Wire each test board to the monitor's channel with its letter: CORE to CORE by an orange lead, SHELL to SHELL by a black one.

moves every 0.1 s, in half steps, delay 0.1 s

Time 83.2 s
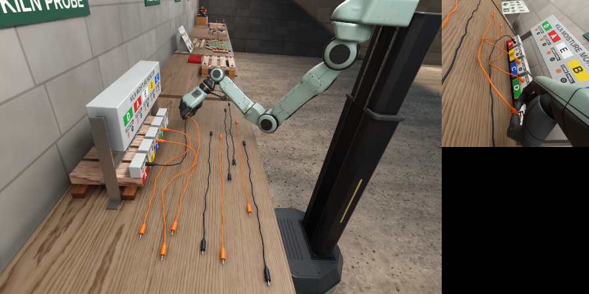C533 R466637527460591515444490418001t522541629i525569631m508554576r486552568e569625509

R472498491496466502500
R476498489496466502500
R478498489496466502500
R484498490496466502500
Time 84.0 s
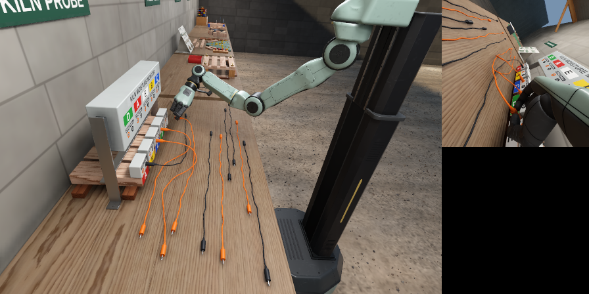C533 R456637522456589488492482402001t522541629i525569631m508554576r486552568e552608519

R478512497500492500500t501506498i501494497r500500499
R482510498500496500500t501505498i500495497
R488506500
R494504500i501495498
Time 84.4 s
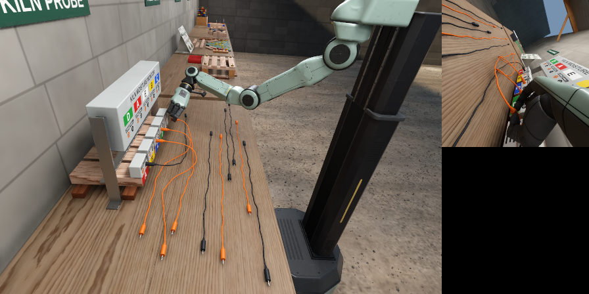C533 R452639521457589483501481402001t522541629i524569631m508554576r486552567e546601520

hold
hold
hold
hold
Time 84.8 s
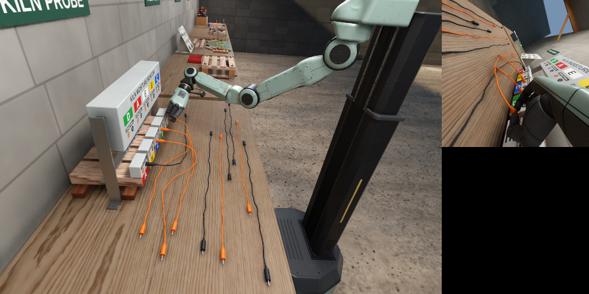C533 R451639521457589483501481402001t523541629i525568631m508554576r486552567e546601520

hold
hold
R496498500502498506500t501507497i501494496
R494498498502498512500i501493496
R490498498
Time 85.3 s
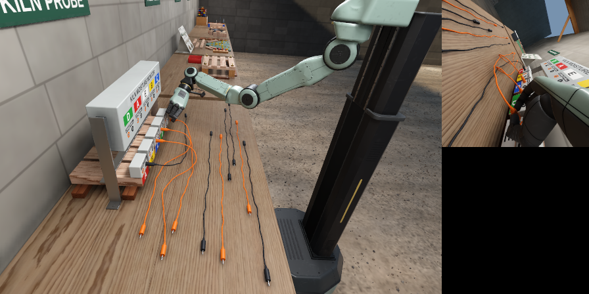C533 R450639521455587483502482402001t523541629i524568631m508554576r486552567e546601520

R488500500500498504500t501508497
R486498500
R488500500500500500500
R492498500
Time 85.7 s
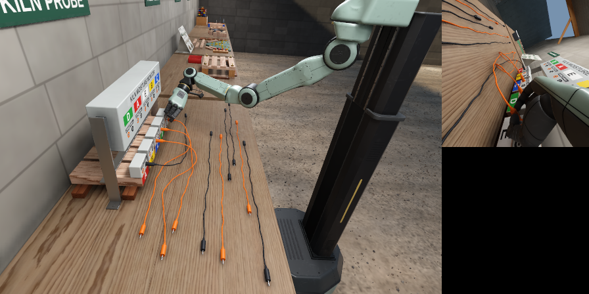C533 R447639520452586483503482402001t523541629i524568631m508554576r486552567e545600520

hold
Rt501509496i502491496
Rt500508496i501492496
Rt500509496
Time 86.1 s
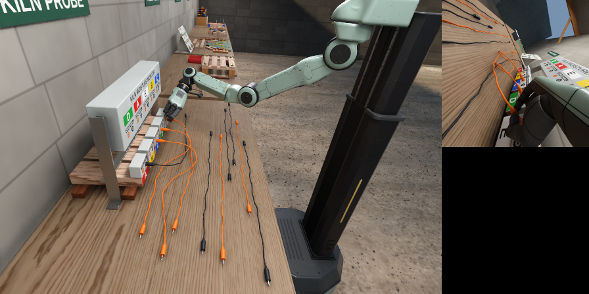C533 R447639520452586483503482402001t523541629i525568631m508554576r486552567e544599521

Ri501492496
Rt500508496i501493496
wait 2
R498500500t500511495i502490495r500500501
Rt501513494i503488494
R496500500t501514493i503487493
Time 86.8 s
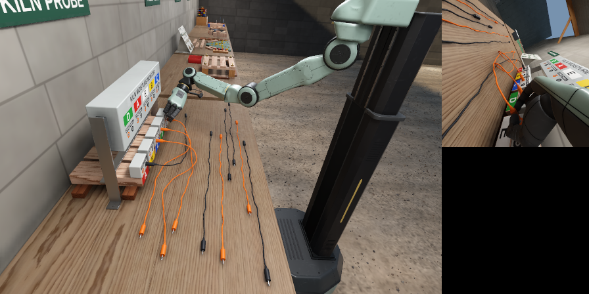C533 R447639520452586483503482402001t523541629i524568631m508554576r486552567e544599521

Rt501517491i503485491
Rt501520489i501483489
R496500498t502522487i503481487
R494500498t503524485i505479485
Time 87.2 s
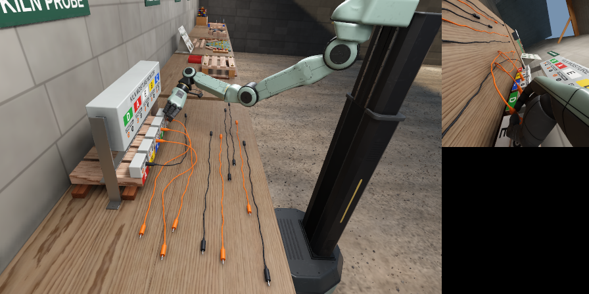C533 R446639520452586483503482402001t523541629i525568631m508554576r486552568e544599521

R494500498t503527483i505477483
R492500498
R490500500
Rt502527483
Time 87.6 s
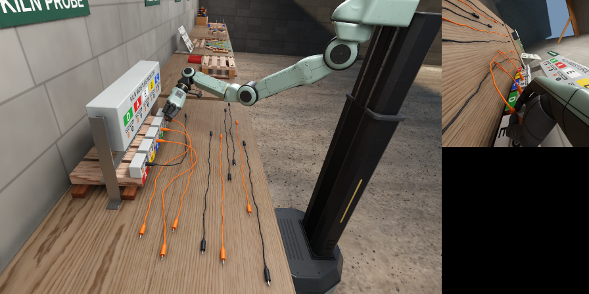C533 R446639520452586483503482402001t524541630i525568631m508554576r486552568e543598521

hold
R494502500
hold
hold
hold
